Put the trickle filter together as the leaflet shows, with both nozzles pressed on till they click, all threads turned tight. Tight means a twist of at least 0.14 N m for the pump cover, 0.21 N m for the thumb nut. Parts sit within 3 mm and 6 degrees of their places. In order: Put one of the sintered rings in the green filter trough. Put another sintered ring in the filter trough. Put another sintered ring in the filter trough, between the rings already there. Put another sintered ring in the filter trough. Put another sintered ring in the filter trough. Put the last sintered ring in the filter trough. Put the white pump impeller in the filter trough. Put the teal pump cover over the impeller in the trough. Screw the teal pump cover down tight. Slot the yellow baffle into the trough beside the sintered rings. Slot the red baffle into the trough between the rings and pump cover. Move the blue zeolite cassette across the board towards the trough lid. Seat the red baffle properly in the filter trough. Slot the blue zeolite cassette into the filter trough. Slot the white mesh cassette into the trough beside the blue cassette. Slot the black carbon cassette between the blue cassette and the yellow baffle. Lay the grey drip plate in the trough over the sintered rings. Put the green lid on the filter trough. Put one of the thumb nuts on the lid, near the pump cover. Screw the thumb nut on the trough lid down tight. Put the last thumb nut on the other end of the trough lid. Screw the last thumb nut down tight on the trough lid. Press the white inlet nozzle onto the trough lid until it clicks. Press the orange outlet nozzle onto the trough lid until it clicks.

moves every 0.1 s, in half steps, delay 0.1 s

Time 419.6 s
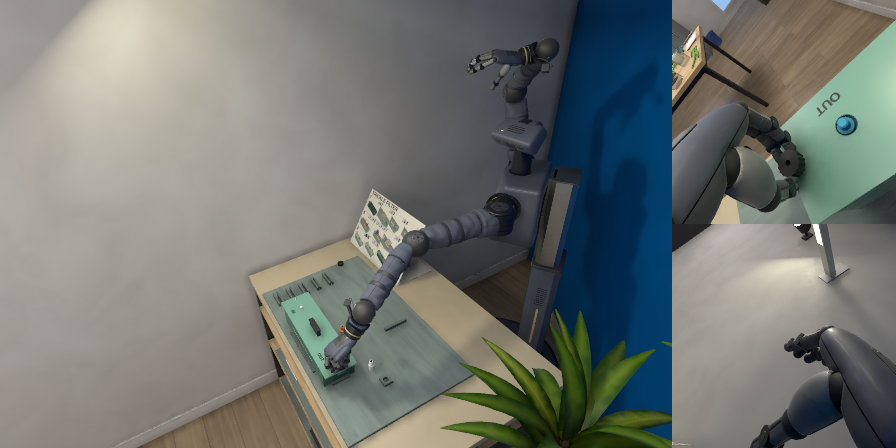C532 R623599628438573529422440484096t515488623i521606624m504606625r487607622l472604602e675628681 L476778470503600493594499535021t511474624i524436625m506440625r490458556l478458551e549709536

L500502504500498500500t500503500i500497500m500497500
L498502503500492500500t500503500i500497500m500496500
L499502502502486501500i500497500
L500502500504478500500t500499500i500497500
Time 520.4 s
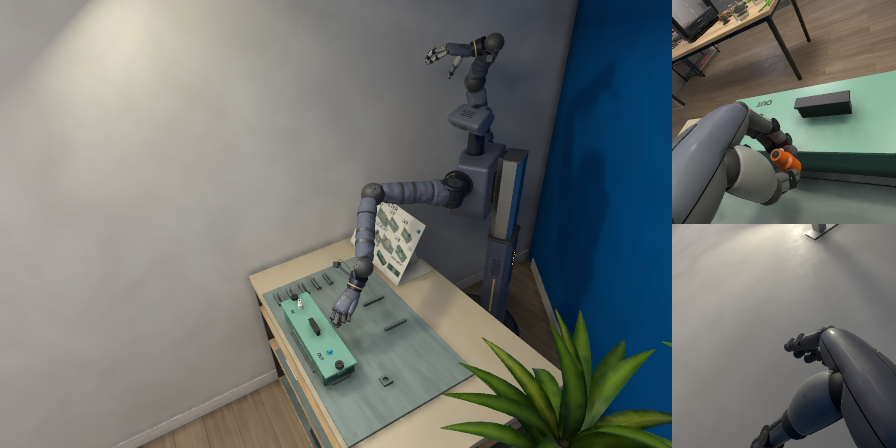C532 R597599683439573531421440487096t515488623i521606624m504606625r487607622l472604602e650628734 L475773513480598499553512584012t515467624i523441625m506440625r490460560l479460554e520692597

L472488398
L475494406499498502500
L479496427r500499499l500499499
L484496450
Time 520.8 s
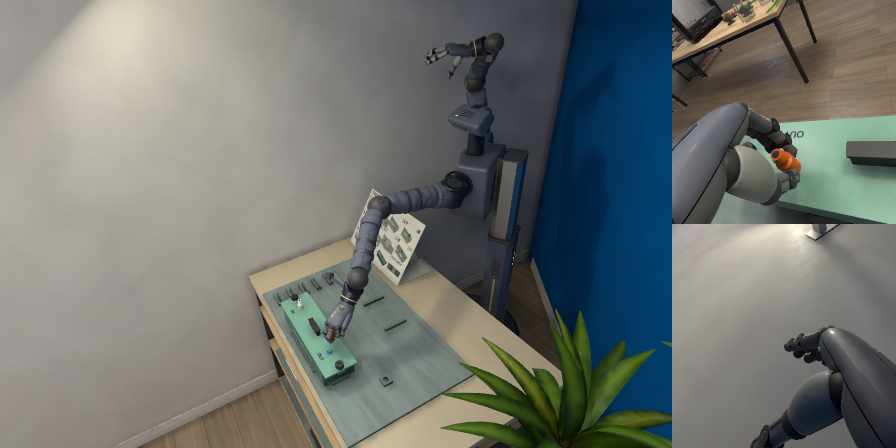C532 R596599682439573531421440486096t515488623i521606624m504606625r487607622l472604602e650628734 L470771494480598499552511585012t515467624i523441625m506440625r490459557l479459552e524699582

L492498477
Lr499499499
L499500502
hold
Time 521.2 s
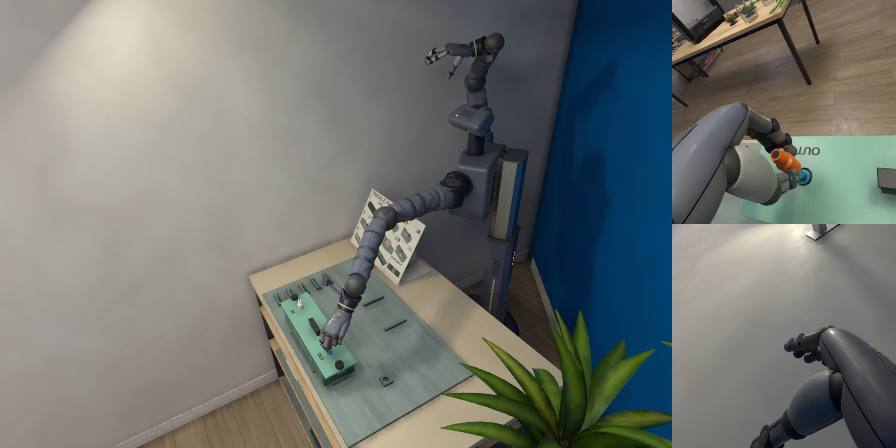C532 R596599682439573531421440487096t515488623i521606624m504606625r487607622l472604602e650628734 L468770488479598499551512585012t515467624i523441625m506440625r490458557l478458551e527705576

hold
L500504500502500497500
L498508503501500494500
L499514502501500494500
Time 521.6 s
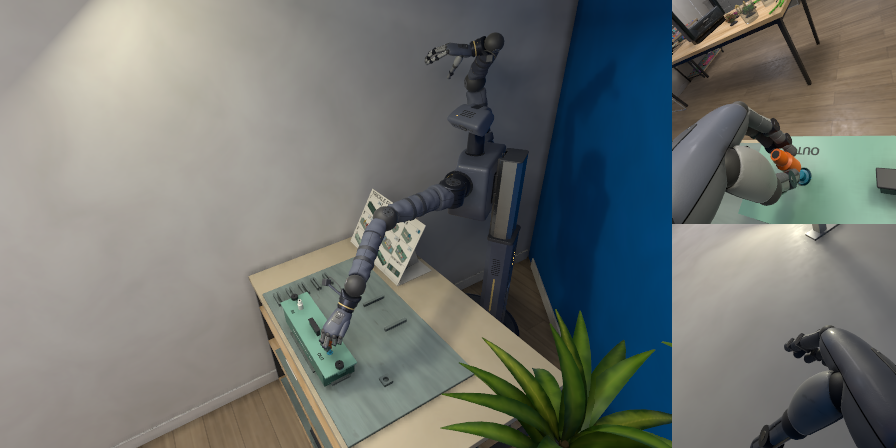C532 R596599682439573531421440487096t515488623i521606624m504606625r487607622l472604602e650628734 L468771488480598500551511585012t515467624i523441625m506440625r490458556l478458551e527705575

L499518502
L500516500
L500510500
L502508501
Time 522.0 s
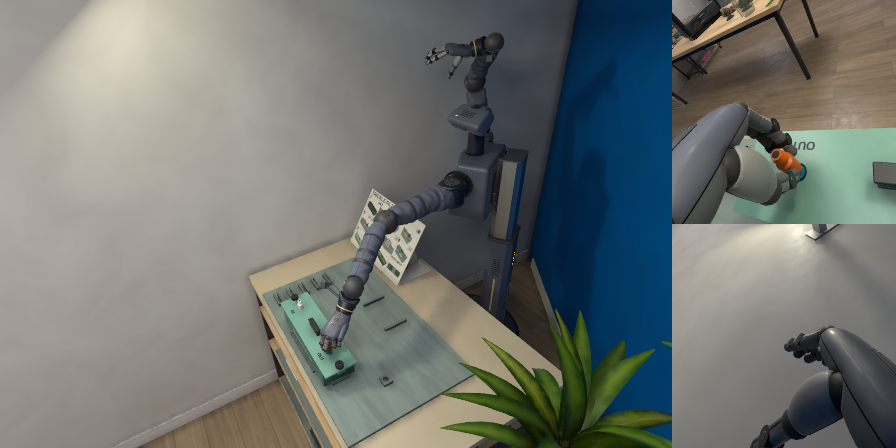C532 R596599682439573531421440487096t515488623i521606624m504606625r487607622l472604602e650628734 L468774488482598500552509585012t515467624i523441625m506440625r490458556l478458551e528709575

L502508501
L500508500
L500510500
L500510500
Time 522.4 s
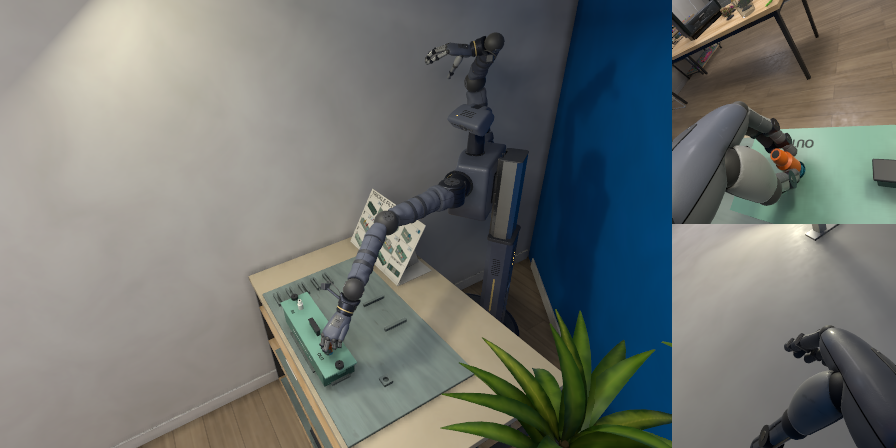C532 R597599683439573531421440487096t515488623i521606624m504606625r487607622l472604602e650628734 L468775488482598500552510585012t515467624i523441625m506440625r490458556l478458551e528710574

hold
hold
L500516500
L500526500
L498530499
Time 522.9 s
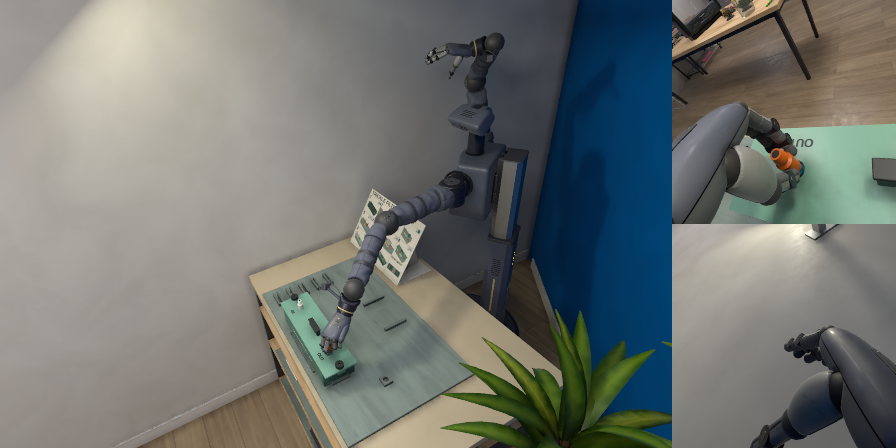C532 R597599683439573531421440487096t515488623i521606624m504606625r487607622l472604602e650628734 L468776488482598500552510585012t515467624i523441625m506440625r490458556l478458551e528710574

L498534499e507510492
L498538499
L497540498
hold
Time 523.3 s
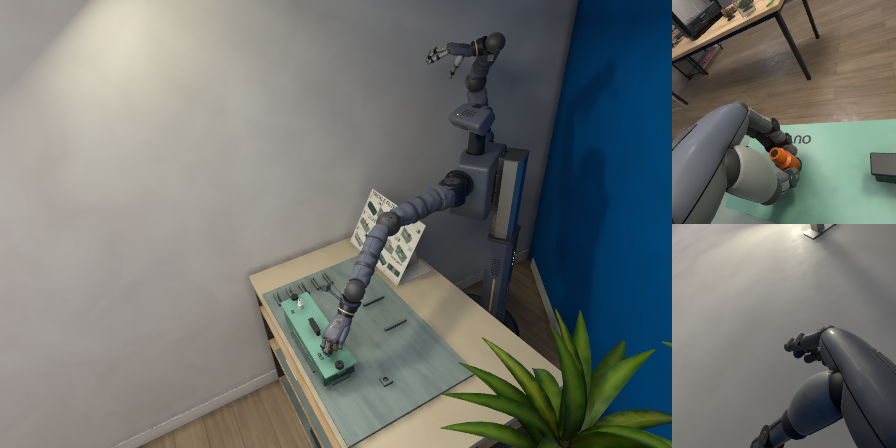C532 R598599684439573531421440487096t515488623i521606624m504606625r487607622l472604602e650628734 L468778488481598499552511585011t515466624i524440625m505439624r490458556l478458551e529712573

hold
L499518497
L499506497
L498498499
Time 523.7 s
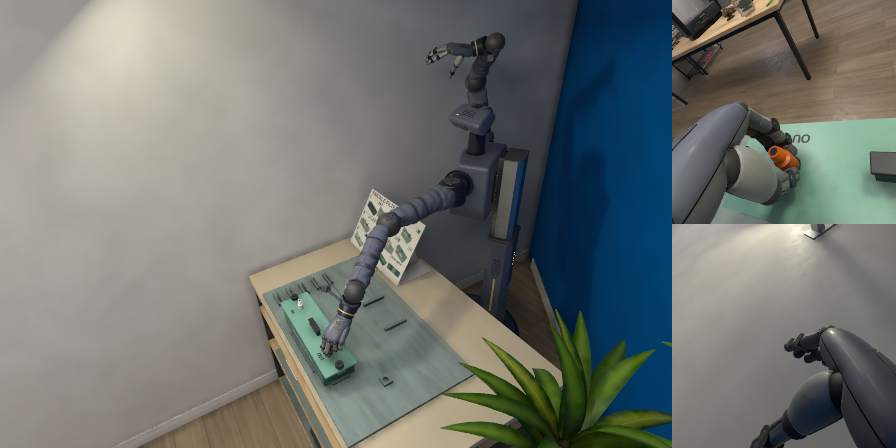C532 R597599683439573531421440487096t515488623i521606624m504606625r487607622l472604602e650628734 L468778488482598499552510585011t515466624i524441625m505439624r490458556l478458551e529711573

L498492499
L500490500i498511496r500499499
L500488500t503476490
hold
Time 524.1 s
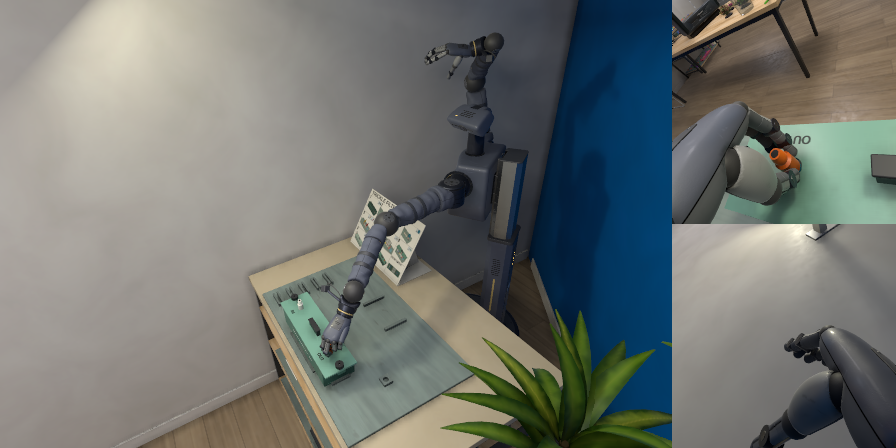C532 R596599682439573531421440487096t515488623i521606624m504606625r487607622l472604602e650628734 L468778488483598500552509585012t515467624i523441625m505440625r490458556l478458551e528710574

hold
hold
L500492500t501487496i499506498m500506498
L500496500t500501500i500501500m500501500
Lt500501500i500498500m500499500
